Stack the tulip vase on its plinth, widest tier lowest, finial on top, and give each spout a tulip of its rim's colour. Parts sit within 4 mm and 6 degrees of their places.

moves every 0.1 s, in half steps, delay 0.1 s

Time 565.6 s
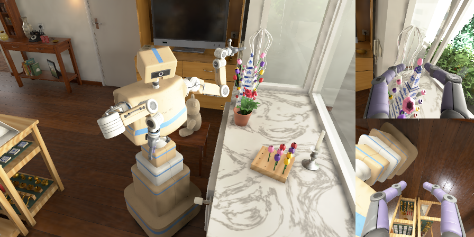C534 R461718487486599508482505402036t500473646i500526647e427643451 L618647695577507564562465430041t500529646i500471647e573707642

L539508394503516502500e496520488
L537512397503520502500e503516478
L538518395501522503500e508518469
L535520399499524504500e509516465
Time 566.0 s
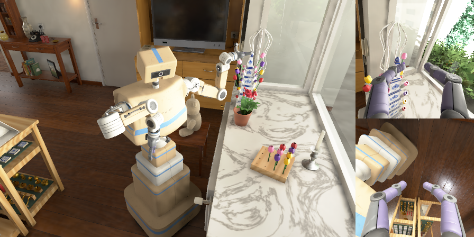C534 R461718487486599508482505402036t500473646i500526647e427643451 L626649672582505557555469423041t500529646i500471647e571712641

L534524400498526506500e509518461
L535526399498526506500e509518458
L534528400499526504500
L533528402499528504500
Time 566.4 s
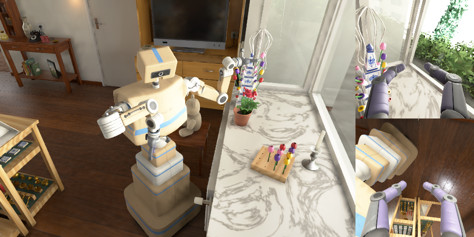C534 R461718487486599507482505402036t500473646i500526647e427642451 L635654650591509542542470414041t500529646i500471647e572715634

L532530401498528506500
L532530401500528507500
L530532400500528507500
L530534400500528507500
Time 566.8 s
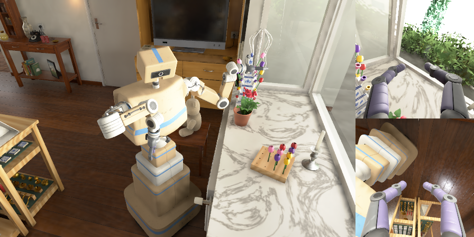C534 R461718487486599507482505402036t500473646i500526647e427642451 L642661629596513524526471408041t500529646i500471647e573719625

L528536399500528507500
L526534402501526506500
L524536401501526506500
L523538403503526507500
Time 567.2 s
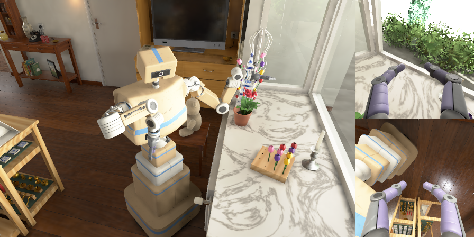C534 R461718487486599507482505402036t500473646i500526647e427642451 L649669607598518505509472404041t500529646i500471647e572723614

L521538399502526508500
L520536401503524507500
L516538403503522507500
L514540402503522507500
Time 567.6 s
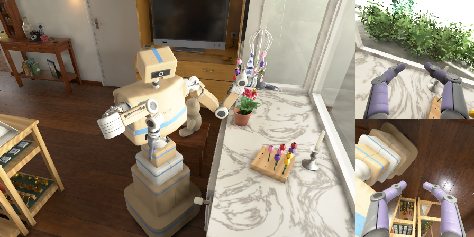C534 R461718487486599507482505402036t500473646i500526647e427642451 L655678585596523488494474404041t500529646i500471647e571725604

L511540400504520508500
L508542397506518506500
L504542400506516506500
L498544398506514506500e513486502
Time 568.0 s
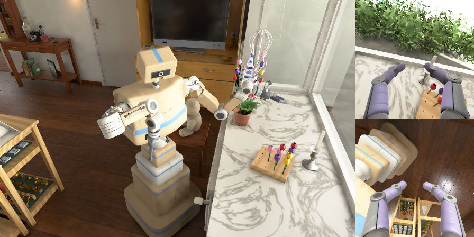C534 R461718487486599508482505402036t500473646i500526647e427642451 L658688563592529475482477404041t500529646i500471647e570725600

L492542399506510506500e522478507
L485544399508506505500e527470503
L475546400508502505500e529462493
L467546404508498505500e529456481
